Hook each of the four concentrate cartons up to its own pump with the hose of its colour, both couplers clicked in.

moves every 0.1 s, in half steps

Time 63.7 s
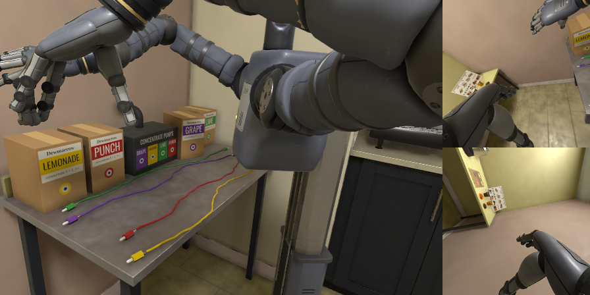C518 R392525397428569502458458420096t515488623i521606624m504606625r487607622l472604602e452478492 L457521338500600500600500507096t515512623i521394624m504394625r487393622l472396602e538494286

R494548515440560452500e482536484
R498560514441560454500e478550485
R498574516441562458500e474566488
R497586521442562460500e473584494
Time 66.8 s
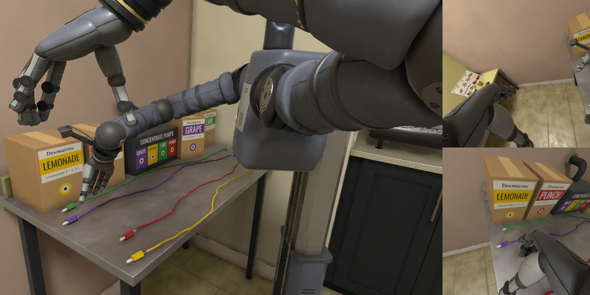C518 R408598425473593473466517592077t515488623i517606624m505555603r488559610l474570608e450547491 L457521338500600500600500507096t515512623i521394624m504394625r487393622l472396602e538494286

Rm501489475l504469455
Rl501493469
Rm500499495l500500490
R500502502t500502501i500498501r500501496l501500495
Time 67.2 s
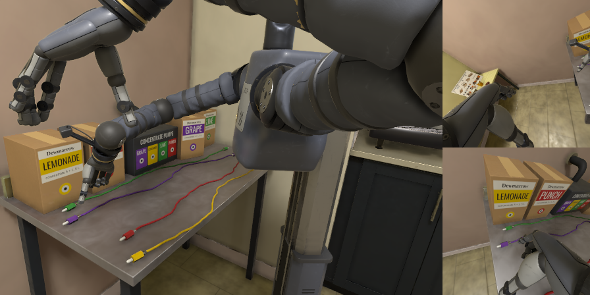C518 R408598425473593473466517592071t515488623i515604624m506544577r490539570l479538562e450547491 L457521338500600500600500507096t515512623i521394624m504394625r487393622l472396602e538494286

R490512514502504500500t500510501i500489501r500501496
R474524528506512499500t500512501i500488501l500501498
R458536543510518499500t500513501i500488496
R449546552512522496500i500490489
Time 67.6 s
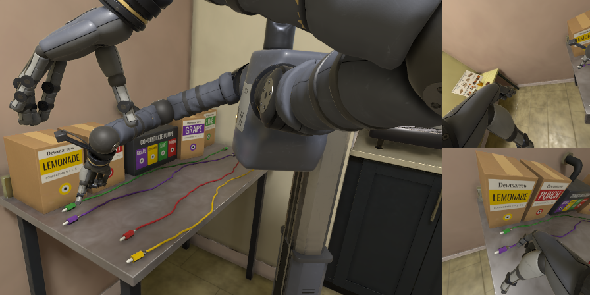C518 R403603430472594479473514595052t515500626i515590625m506544574r490540566l479539560e450548490 L457521338500600500600500507096t515512623i521394624m504394625r487393622l472396602e538494286

R444552559514524496500i501488483
R442552561514526496500t500501497i501491487
R444552559512524496500t500505493i500497493
R446550556512524496500t500510485i500499498
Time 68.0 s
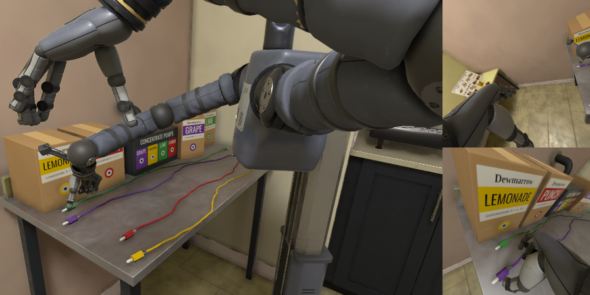C518 R391615444473596493492505600039t516506623i516577608m506544574r490540566l479539560e451550485 L457521338500600500600500507096t515512623i521394624m504394625r487393622l472396602e538494286

R456546545510518499500t500510484
R470538529506510499500t500507493i500497499
R484524514502504500500t500506504i501491498m500500498r500500498l500500498
Rt500499500i500501500m501500500r499500500l501500500
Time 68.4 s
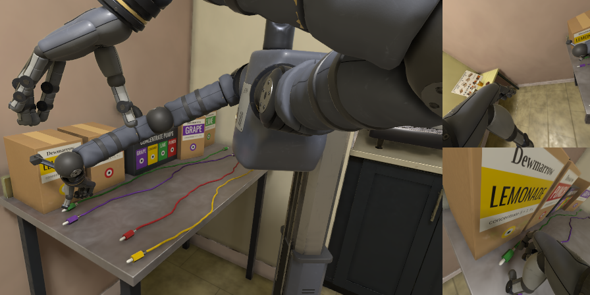C518 R384623451475597500501500600026t516517611i517573607m506544574r490540566l479539559e451552477 L456521338500600500600500507096t515512623i521394624m504394625r487393622l472396602e538494286

R500500502t500503497i500498500m500500499r500500499
R500500502t500499494i499505501m500500501r500500501l500500501
Rt500500496
hold
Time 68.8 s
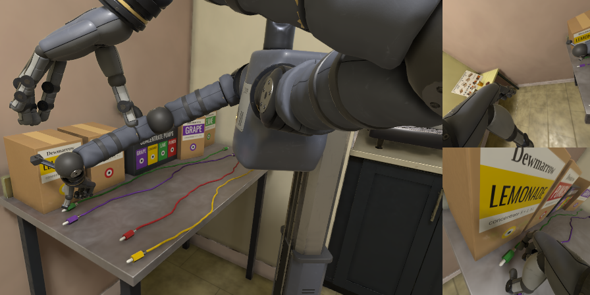C518 R383623452474597500501500600026t516518608i516575607m506544574r490540566l479539559e452552477 L457521338500600500600500507096t515512623i521394624m504394625r487393622l472396602e538494286

hold
R491510509
R479522519
R481526519
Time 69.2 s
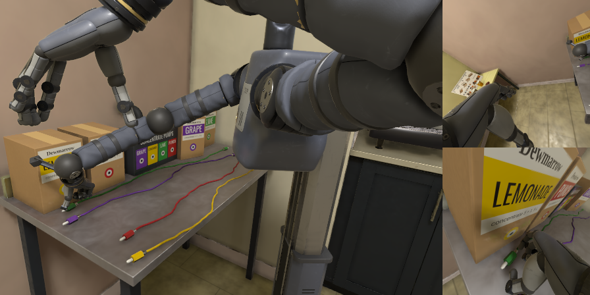C518 R381625454474597500501500600028t516518606i516577607m506544574r490540566l478539560e452553476 L457521338500600500600500507096t515512623i521394624m504394625r487393622l472396602e538494286

R491526509
R498524502
R500522500500498500500
R504514497500488500500
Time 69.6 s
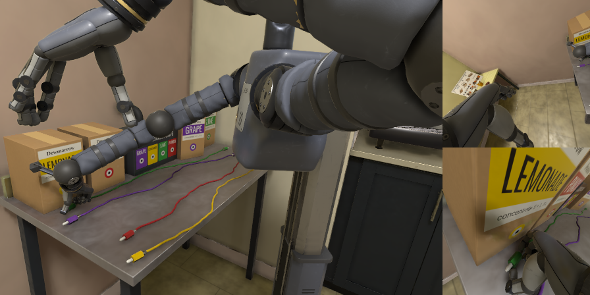C518 R380630455474597500501500600028t516518606i516577607m506544574r490540566l478539560e453554472 L457521338500600500600500507096t515512623i521394624m504394625r487393622l472396602e538494286

R506506499500476502500e496500545
R508504499500468502500
R510502499498466500500
R512502498498464500500i500499501
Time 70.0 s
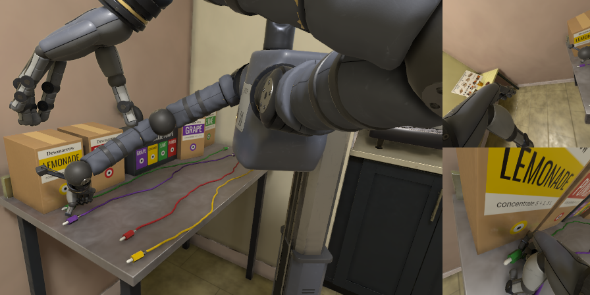C518 R381631454474596496482500598028t516518606i516577607m506544574r490540566l478539560e453554483 L457521338500600500600500507096t515512623i521394624m504394625r487393622l472396602e538494286

R512502496500464500500
R512502496498464500500
R510502497498464500500
R508500499498464500500
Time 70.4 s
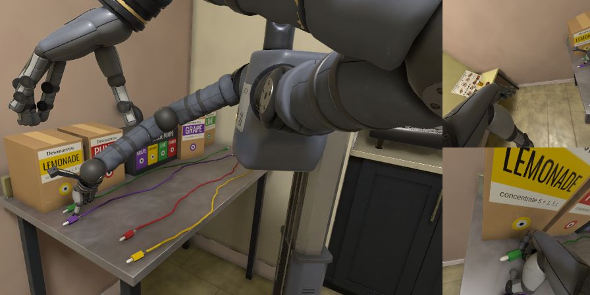C518 R384632453476596488457501590027t516518606i516576608m506544574r490540566l478539560e454554494 L457521338500600500600500507096t515512623i521394624m504394625r487393622l472396602e538494286

R510498499498464500500e502486542
R510498499500464502500
R510500497500464502500i500500499
R510500497498464500500
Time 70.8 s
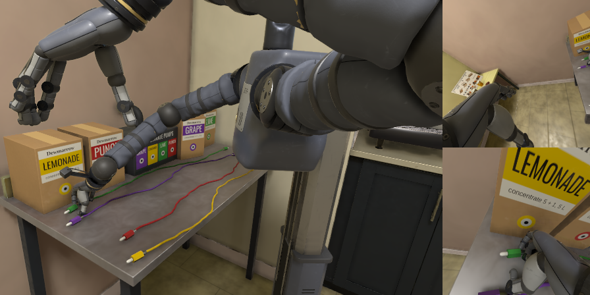C518 R386632452480596481431500573027t516518606i516576608m506544574r490540566l478539560e455551503 L457521338500600500600500507096t515512623i521394624m504394625r487393622l472396602e538494286

R510500497498464500500
R510500497498464500500
R510500497498464502500e504484530
R508498499498464502500
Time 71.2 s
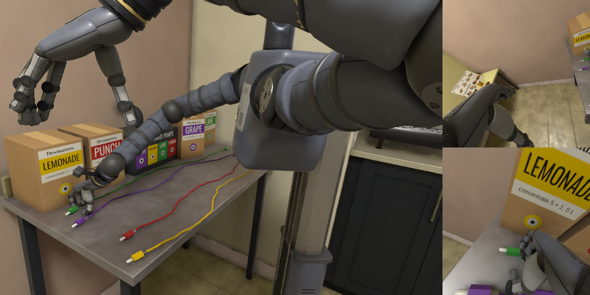C518 R388632451486596475414500551027t516518606i516576607m506544574r490540566l478539560e457549510 L457521338500600500600500507096t515512623i521394624m504394625r487393622l472396602e538494286

R508498497500466500500
R506500497500478500500
R502500500500490500500
hold
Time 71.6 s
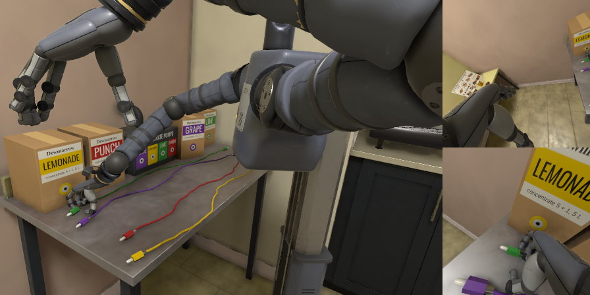C518 R390632451490596473407500536027t516518606i516576607m506544574r490540566l478539560e458547514 L457521338500600500600500507096t515512623i521394624m504394625r487393622l472396602e538494286

hold
hold
R498502500492496503500t501505500i501495500
R494502499486490504500
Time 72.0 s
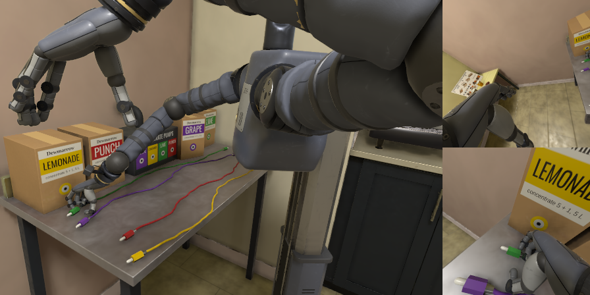C518 R389632450489595469406500533024t516520606i517574607m506544574r490540566l478539560e458547514 L457521338500600500600500507096t515512623i521394624m504394625r487393622l472396602e538494286

R490502501482488505500
R490502499480486505500t500502500i500496501
R492504499482486505500i500496501
R492504499486490504500t500501500i500495500
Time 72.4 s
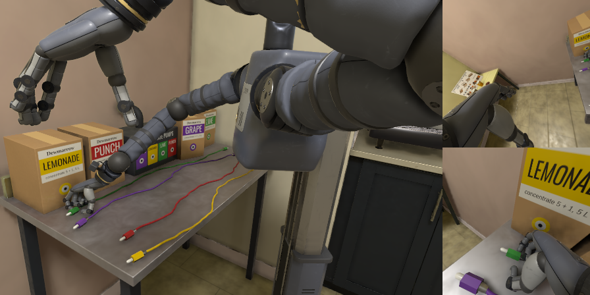C518 R387632450490590457403501524018t517523606i517568608m506543574r490540566l478539560e461548518 L457521338500600500600500507096t515512623i521394624m504394625r487393622l472396602e538494286

R496504499492494503500t500496500i501495500
R498504498i501495500
Rt500504499i501496498
Rt501515496i502489494m500500498r500500498l500500498
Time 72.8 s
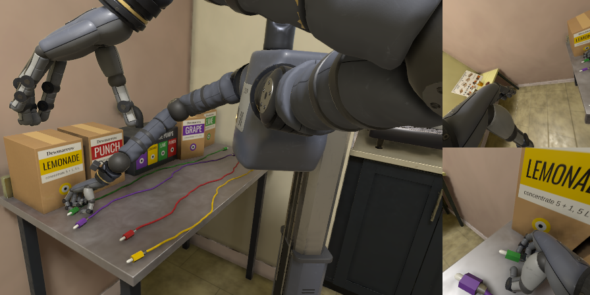C518 R387632450490589455402500522017t517521606i518564608m506543574r490540566l478539560e461549518 L457521338500600500600500507096t515512623i521394624m504394625r487393622l472396602e538494286

Rt502523492i503482489m500500497r500500497l501500497
Rt502522491i503482489m500500497r500500497
Rt502517494i501486494m500500497r500500497l501501497
Rt502517493m500500497r500500497
